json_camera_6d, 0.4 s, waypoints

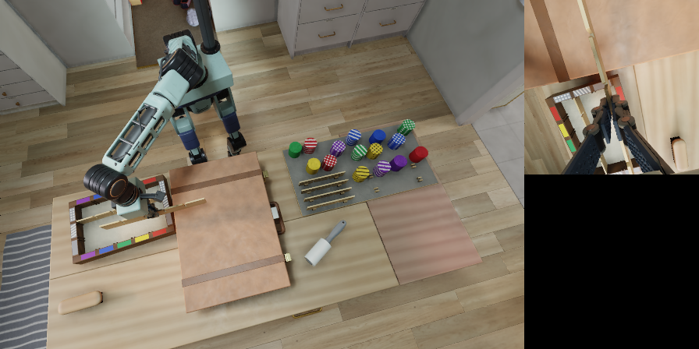R -353 122 878, 1 38 93, 27 89 -36, 4. Base. Camera 1116, -1 -37 -93
{"arm": {"position": [-0.353, 0.122, 0.878], "rotation": [0.962, -0.257, 0.097, 0.275, 0.890, -0.363], "gripper": 0.004}, "base": [0.000, 0.000, 0.000]}

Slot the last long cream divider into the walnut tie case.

{"arm": {"position": [-0.490, 0.132, 0.902], "rotation": [0.954, -0.280, 0.104, 0.299, 0.882, -0.365], "gripper": 0.000}, "base": [0.000, 0.000, 0.000]}
